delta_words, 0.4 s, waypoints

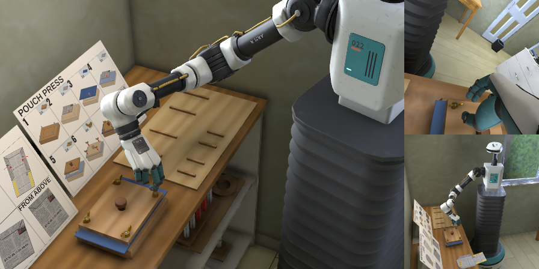R -156 1097 1145, -3 100 -1, 64 1 -76, 26, tips 15 26 125, 24 67 125, 6 67 125, -10 40 66, -21 39 59. Base. Camera 2001, -1 63 77, 100 1 0

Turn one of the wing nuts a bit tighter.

R right 15 down 5 away 13 tipaway 1 ccw 7 tipright 2 open 1t500500500i500500500m499499499r500500500l500500500 B500500500
